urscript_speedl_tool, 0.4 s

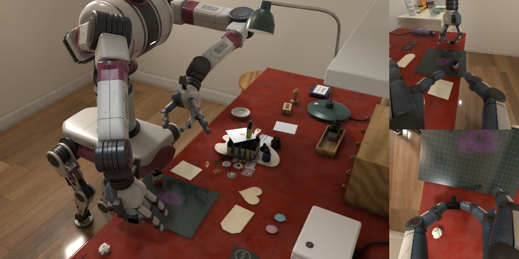R -161 734 706, 8 98 16, 98 -5 -19, 23, tips 0 -22 144, 23 79 144, 0 18 145, -23 79 145. L -63 640 1001, -32 42 -85, -92 7 38, 39, tips 0 29 145, 23 -102 129, 0 -28 147, -23 -102 129. Camera 778, 0 55 84, 100 0 0

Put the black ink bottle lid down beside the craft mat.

speedl(in_tool([-0.039, -0.002, 0.050, 0.00, 0.00, 0.00]), a=5) # right
rq_move(239) # right
set_thumb([0.000, 0.000, 0.000]) # right
set_index([0.000, 0.000, 0.000]) # right
set_middle([0.000, 0.000, 0.000]) # right
set_ring([0.000, 0.000, 0.000]) # right
speedl(in_tool([0.000, 0.000, 0.000, 0.00, 0.00, 0.00]), a=5) # left
rq_move(175) # left
set_thumb([0.000, 0.000, 0.000]) # left
set_index([0.000, 0.000, 0.000]) # left
set_middle([0.000, 0.000, 0.000]) # left
set_ring([0.000, 0.000, 0.000]) # left
